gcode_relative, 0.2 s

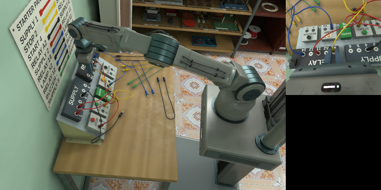R 715 -31 968, -6 -2 -100, -14 99 -1, 10. Base. Camera 366 653 1692, 9 -63 -77, -98 -20 6

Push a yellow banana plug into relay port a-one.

G91 G1 X2.8 Y0.7 Z-4.3 A0.0 B0.0 C0.0 S0.0
